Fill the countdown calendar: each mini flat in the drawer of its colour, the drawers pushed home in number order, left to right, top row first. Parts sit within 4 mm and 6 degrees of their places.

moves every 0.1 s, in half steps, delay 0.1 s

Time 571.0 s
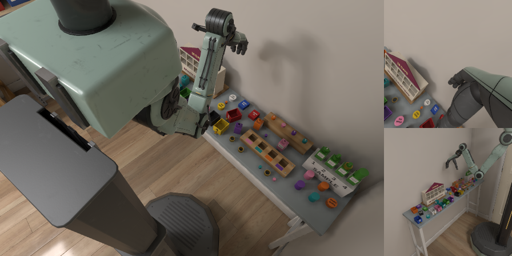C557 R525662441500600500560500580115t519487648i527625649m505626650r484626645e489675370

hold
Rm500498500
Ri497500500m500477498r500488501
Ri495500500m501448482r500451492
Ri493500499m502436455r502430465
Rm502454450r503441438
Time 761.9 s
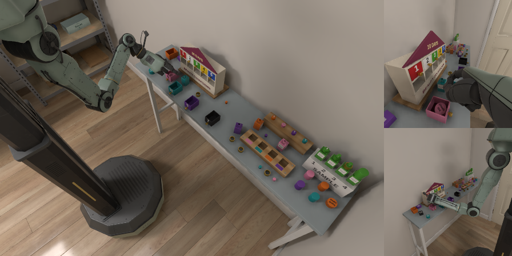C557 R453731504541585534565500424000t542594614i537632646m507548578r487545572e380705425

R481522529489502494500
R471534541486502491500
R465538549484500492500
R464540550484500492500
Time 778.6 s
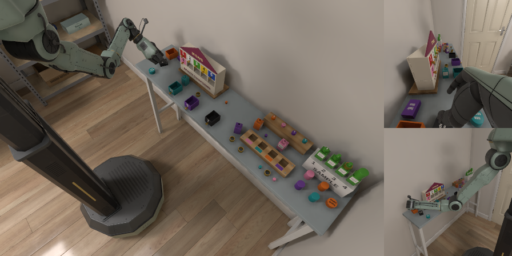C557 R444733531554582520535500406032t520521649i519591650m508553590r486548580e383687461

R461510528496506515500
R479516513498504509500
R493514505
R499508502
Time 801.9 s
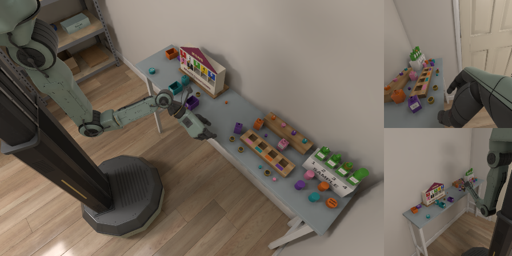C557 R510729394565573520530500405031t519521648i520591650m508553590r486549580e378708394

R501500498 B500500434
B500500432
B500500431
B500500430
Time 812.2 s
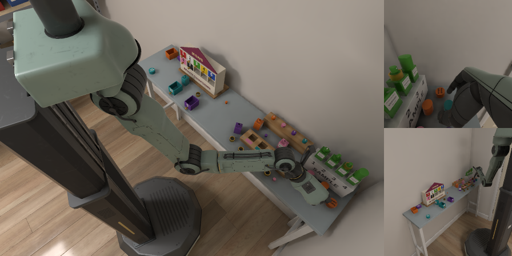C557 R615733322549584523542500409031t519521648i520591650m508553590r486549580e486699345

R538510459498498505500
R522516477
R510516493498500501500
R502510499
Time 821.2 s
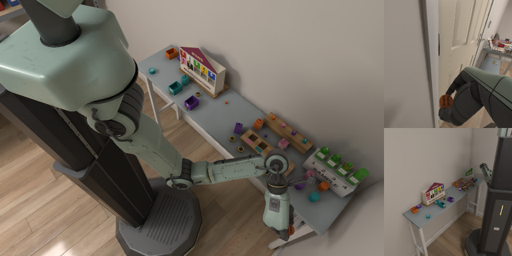C557 R569721283543587475449500414020t520528649i520581650m508553576r486551567e476703332

B500500452
B500500457
R501500502 B500500461
B500500467
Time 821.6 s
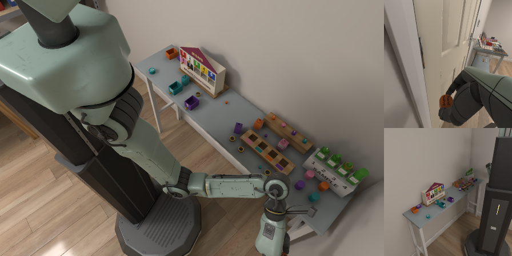C557 R558721262539587469437500422020t520528649i520581650m508553576r486551567e474703325

B500500474
B500500481
B500500488
R502500502 B500500494
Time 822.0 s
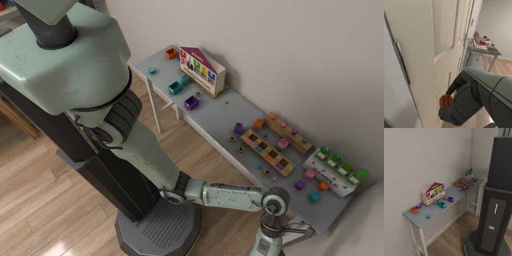C557 R551721252536587465431500428020t520528649i520581650m508553576r486551567e472703321

B498500498
B493500500
B487500501
B480500501
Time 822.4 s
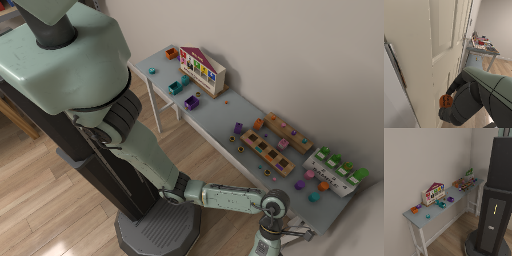C557 R549721252536587465430500429020t520528649i520581650m508553576r486551567e470703322

B474500500
B468500500
R498498502 B463500500
B458500500
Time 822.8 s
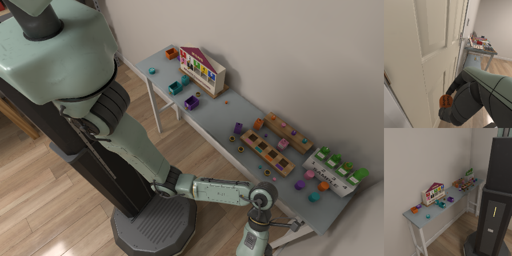C557 R541721258536587465430500429020t520528649i520581650m508553576r486551567e463703328

B454500499
B449500499
B445500499
B442500500
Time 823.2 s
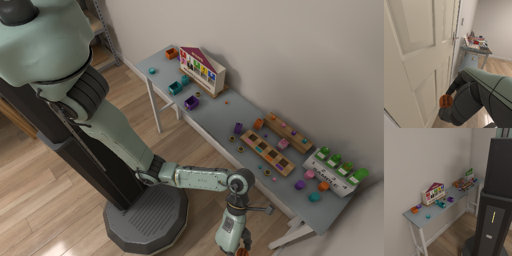C557 R525721270536587465430500429020t520528649i520581650m508553576r486551567e446703340

B440500500
B438500500
B436500499
B436500499
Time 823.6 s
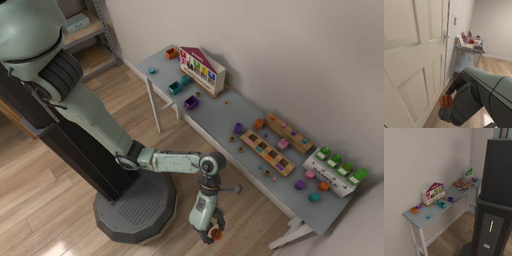C557 R504721286536587465430500429020t520528649i520581650m508553576r486551567e425703355

B436500499
B436500500
B437500500
B439500499
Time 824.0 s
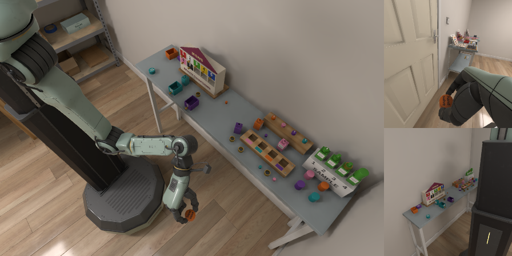C557 R478721305536587465430500429020t520528649i520581650m508553576r486551567e397703377

B441500499
B444500500
B448500500
B452500499
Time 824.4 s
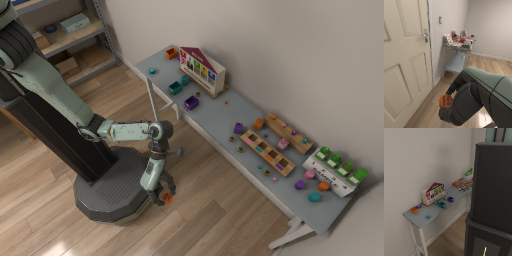C557 R460721318536586465430500429020t520528649i520581650m508553576r486551567e382703388

B456500499
B461500500
B467500500
B472500500
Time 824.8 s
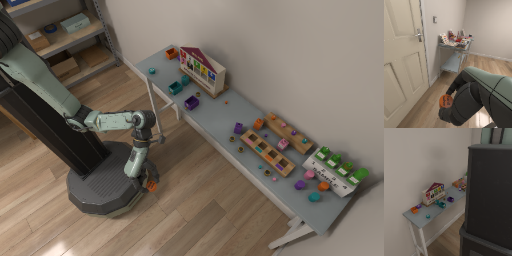C557 R444721330536586464429500429020t520528649i520581650m508553576r486551567e366703400

B478500500
B484500500
B491500500
hold
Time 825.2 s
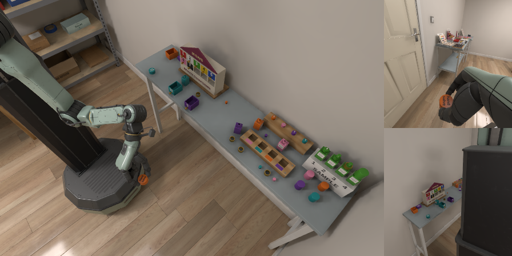C557 R436720336536586464429500429020t520528649i520581650m508553576r486551567e358703406

B500500503
B500500508
B500500514
B500500519
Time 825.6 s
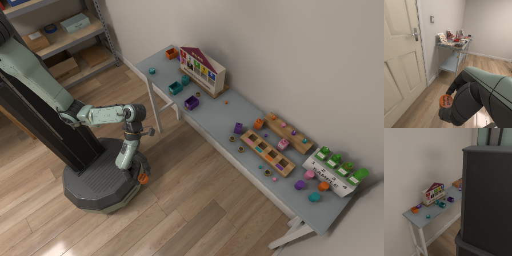C557 R437721338536587465431500428020t520528649i520581650m508553576r486551567e358703408

B500500524
R502500500 B500500529
B500500534
B500500539
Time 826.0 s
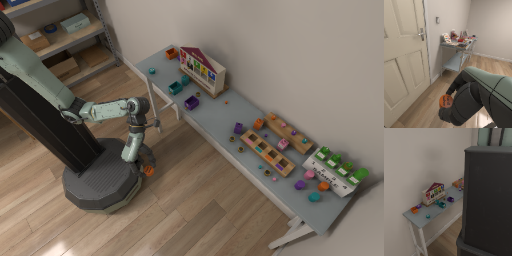C557 R444721348539587468436500423020t520528649i520581650m508553576r486551567e360703412

B500500543
R500500502 B500500547
B500500550
B500500554
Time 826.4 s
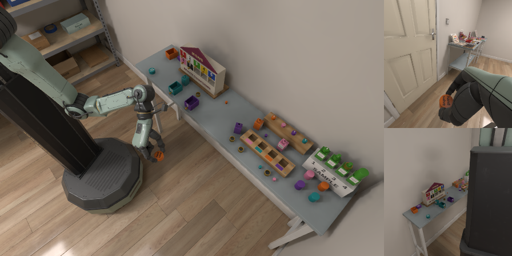C557 R452721364542586473446500416020t520528649i520581650m508553576r486551567e361703417

B500500557
B500500560
B500500563
B500500565
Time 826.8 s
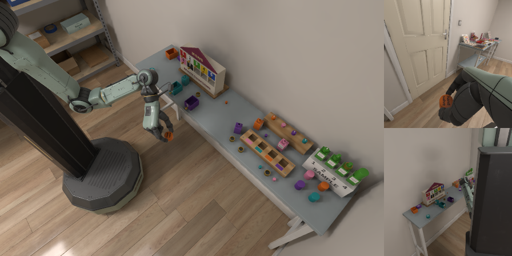C557 R462721393547587481463500407020t520528649i520581650m508553576r486551567e363703428

B500500567
R499498502 B500500568
B500500569
B500500570
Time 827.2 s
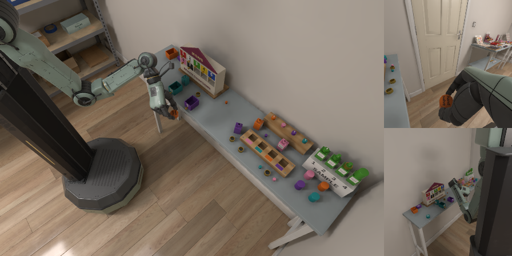C557 R466721421549587490481500402020t520528649i520581650m508553576r486551567e362703436

R500500500 B500500570
B500500569
B500500569
B500500568
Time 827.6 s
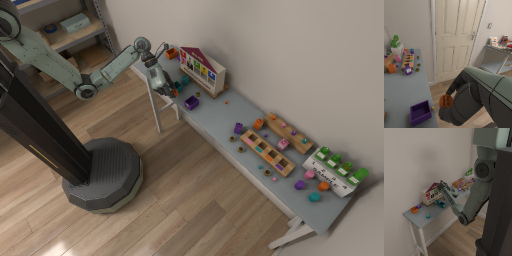C557 R464721454550587501502500400020t520528649i520581650m508553576r486551567e360703446

B500500566
B500500565
B500500563
B500500560
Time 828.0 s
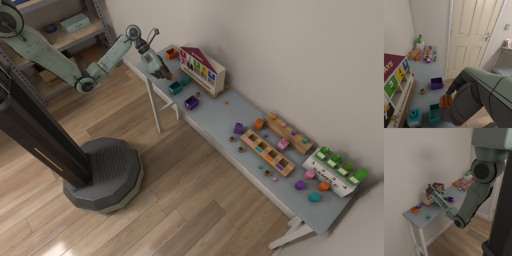C557 R455721484549587511522500403020t520528649i520581650m508553576r486551567e355703456

B500500557
B500500554
B500500550
B500500545
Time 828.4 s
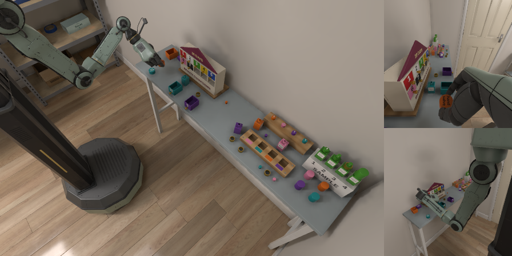C557 R443721509546587519539500408020t520528649i520581650m508553576r486551567e349703463

R501500498 B500500542
B500500538
B500500533
B500500528
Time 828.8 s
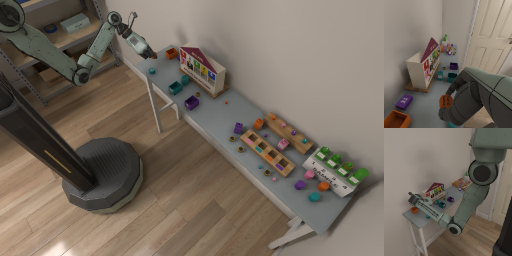C557 R432721525543587525551500414020t520528649i520581650m508553576r486551567e344703467

B500500523
B500500518
R502500498 B500500512
B500500507
